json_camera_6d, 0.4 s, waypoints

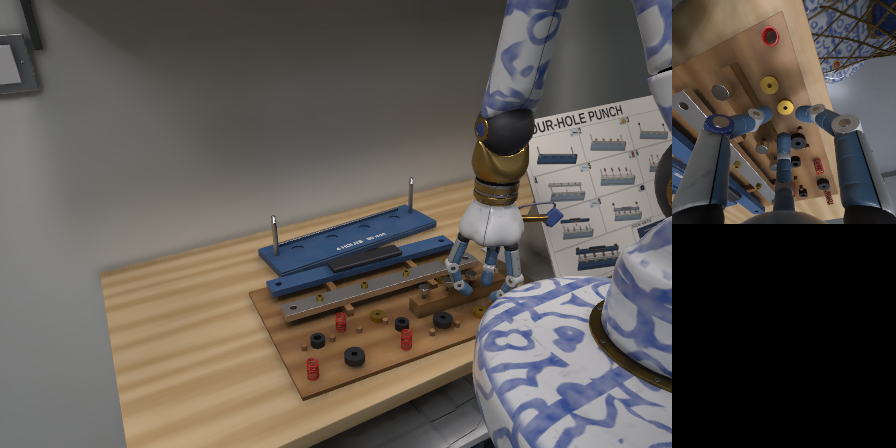R 228 96 750, 3 89 45, -46 41 -79, 32, tips 0 -24 147, 21 12 147, -21 12 147. Base. Camera 488, -4 -90 -44
{"arm": {"position": [0.228, 0.096, 0.750], "rotation": [0.886, 0.187, -0.424, -0.462, 0.410, -0.786], "gripper": 0.032, "thumb": [0.000, -0.024, 0.147], "index": [0.021, 0.012, 0.147], "middle": [-0.021, 0.012, 0.147]}, "base": [0.000, 0.000, 0.000]}

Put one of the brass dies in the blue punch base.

{"arm": {"position": [0.229, 0.129, 0.763], "rotation": [0.887, 0.185, -0.423, -0.461, 0.414, -0.785], "gripper": 0.032, "thumb": [0.000, -0.024, 0.147], "index": [0.021, 0.012, 0.147], "middle": [-0.021, 0.012, 0.147]}, "base": [0.000, 0.000, 0.000]}
